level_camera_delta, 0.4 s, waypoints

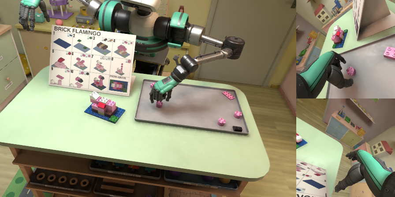R -454 393 965, 0 100 0, -29 0 -96, 96, tips 15 -12 123, 21 106 124, 4 106 125, -13 107 122, -28 104 102. L 103 653 796, 1 100 0, 97 -1 26, 38, tips 15 -10 124, 15 -83 125, 6 -43 74, -9 -40 66, -22 -39 60. Base. Camera 1499, 5 63 77, 100 -7 0

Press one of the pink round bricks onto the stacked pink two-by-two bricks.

R500500500500500500500t500500500 L499503501500500500493t500495500i500505500m500499500r500500500l500500500 B500500500
